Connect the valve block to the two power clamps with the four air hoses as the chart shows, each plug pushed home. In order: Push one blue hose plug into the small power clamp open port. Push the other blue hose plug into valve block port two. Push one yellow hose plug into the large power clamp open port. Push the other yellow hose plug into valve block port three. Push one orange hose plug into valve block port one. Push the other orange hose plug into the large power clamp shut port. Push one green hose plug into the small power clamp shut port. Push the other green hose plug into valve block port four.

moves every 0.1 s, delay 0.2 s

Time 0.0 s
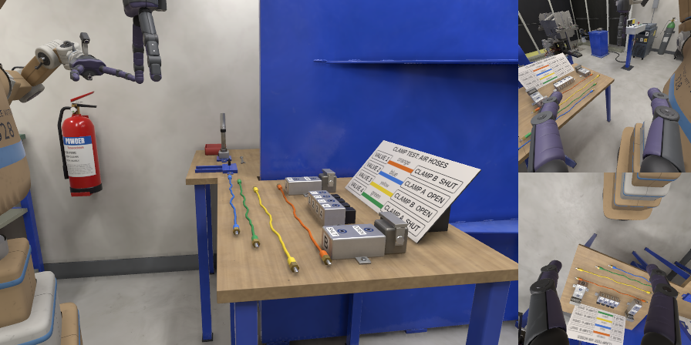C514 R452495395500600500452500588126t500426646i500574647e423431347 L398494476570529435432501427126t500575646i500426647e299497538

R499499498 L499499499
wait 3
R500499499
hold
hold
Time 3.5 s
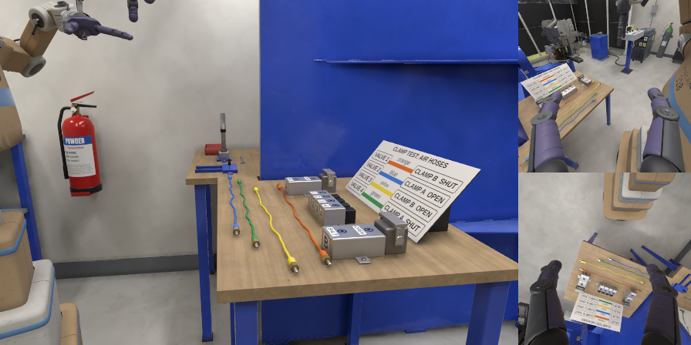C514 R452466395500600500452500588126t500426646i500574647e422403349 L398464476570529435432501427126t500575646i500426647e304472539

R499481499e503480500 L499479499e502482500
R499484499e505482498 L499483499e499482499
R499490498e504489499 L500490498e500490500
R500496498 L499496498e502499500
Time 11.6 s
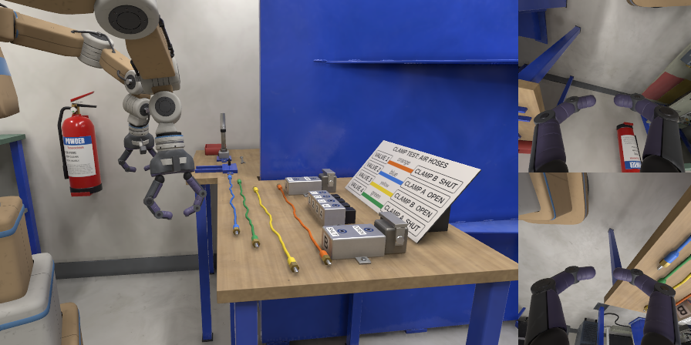C514 R456569417510598482588500547023t500480630i500520630e448467388 L397568523483594530413500451024t500521630i500480631e372470520

hold
B503502497
B509507490
B516514482
B523519474
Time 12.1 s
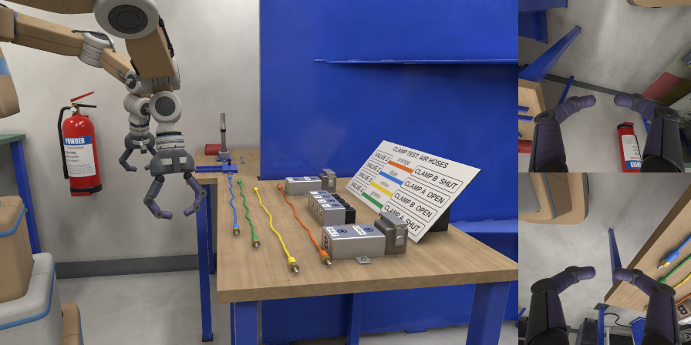C514 R457569417510598482589500546023t500480630i500520630e448467389 L399568524484594530412501452024t500521630i500480631e374470521

B530524467
B535528461
B539531457
B542533454
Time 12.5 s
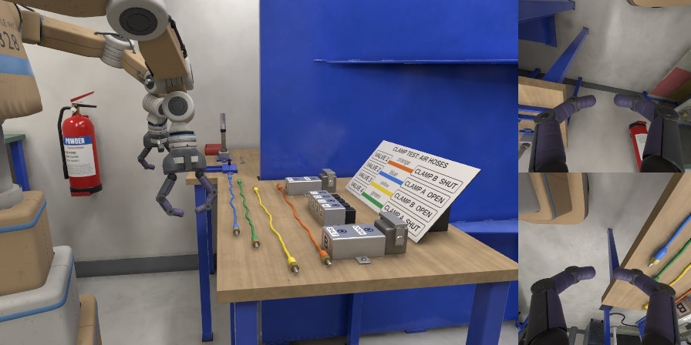C514 R464569422508598481593500538023t500480630i500520630e452467394 L416568534486594532408500460024t500521630i500480631e390470532

B543535452
B544535452
B542533455
B538530458
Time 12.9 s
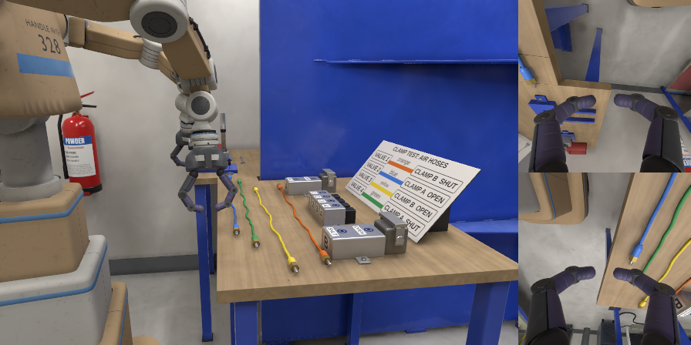C514 R474569427505598480597500525023t500480630i500520630e459467401 L443568544491594533404500473024t500521630i500480631e417470547

B534527462
B528522469
B521517477
B513512485
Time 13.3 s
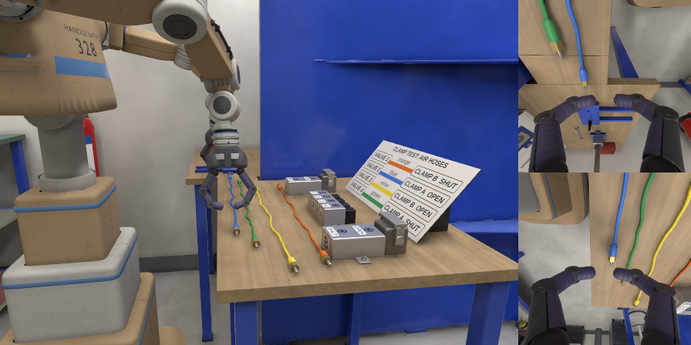C514 R484569430503598479599500514023t500480630i500520630e466467405 L465569550495594534401500483024t500521630i500480631e440470555

B506506493
hold
L498498498
hold
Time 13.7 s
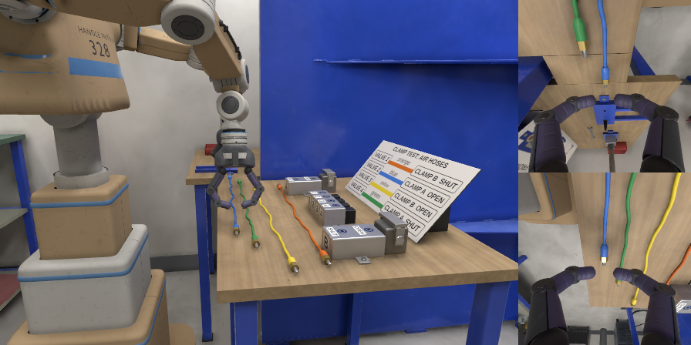C514 R486569431502598479599500511023t500480630i500520630e468467406 L471568551496594534401500486024t500521630i500480631e445470557

hold
hold
hold
hold
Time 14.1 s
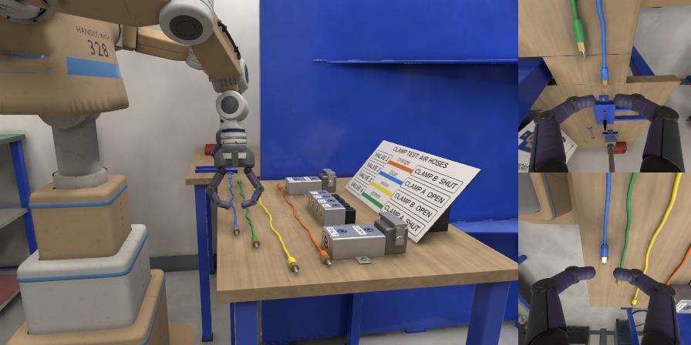C514 R486569431502598479599500511023t500480630i500520630e467467407 L470568551496594534401500486024t500521630i500480631e445470557

R499506499t500502499i500498499 L499506499t500497499i500502499
R499514499t500507498i500492497e496519502 L499515500t500493498i500508497
R499520499t500503499i500497499e494525501 L498521500500501500500t500497499i500504498
R499522498t500506497i500491496e493525502 L498522500t500494498i500509496
R499521499500499499500t500500501i500498500e492523503 L498520499t500501500i500501500
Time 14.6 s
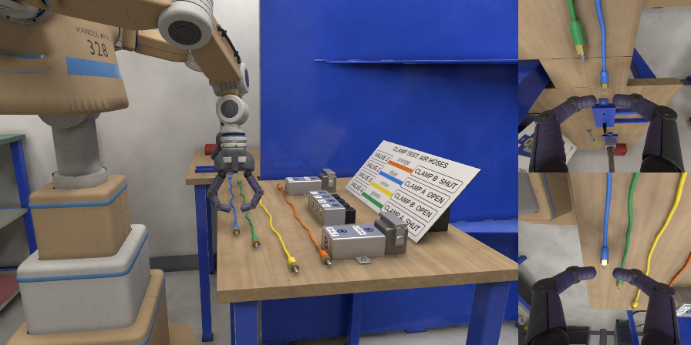C514 R486573431502598479599500511015t500484629i500516629e466473407 L470573551495594534401500486016t500516629i500484629e445474555

R499517499t500498502i500503502e493519504 L499517499t500502502i500497503
R498513499 L499513500i500495503
R498509499 L499508500
L499503499
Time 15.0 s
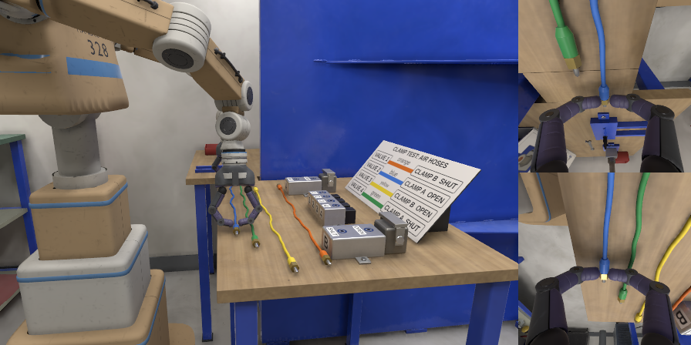C514 R486582431503598479599500512014t500484629i500514629e464481408 L470582551495594534401500487015t500517629i500486630e445480553

R499501499501500500500i500501501
hold
Li500499501
Rt500504501i500497501 Lt500495501i500504501
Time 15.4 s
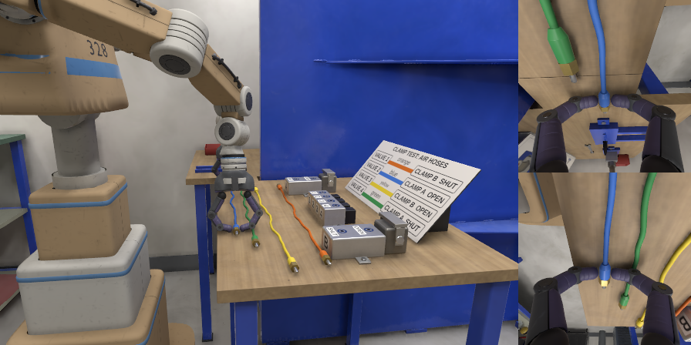C514 R486584430503598480599500512016t500483629i500516630e463482408 L470583551496594534401500487017t500517629i500484630e444480552

Ri500496501
Rt500504501 Li500504501
Rt500501500i500497499 Lt500500499i500504498
Rt500508495i500486492 Lt500493495i500514492
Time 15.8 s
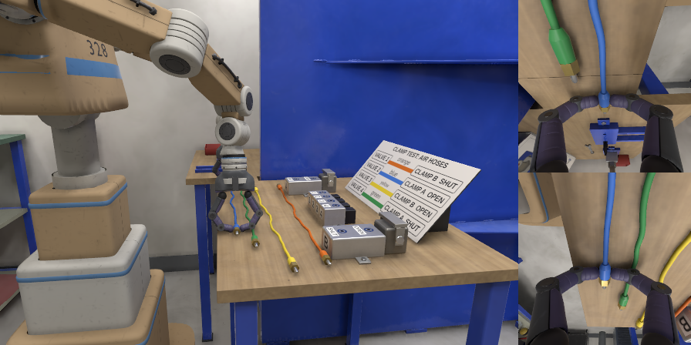C514 R486583431503598480599500512012t500486629i500515630e463482408 L470583551496594534401500487012t500514630i500485630e444480552

Rt500514491i500477485 Lt500487490i500523484
Rt500516489i500474482 Lt500485490i500524483
Rt500515490i500475483 Lt500484491i500524484
R497500499
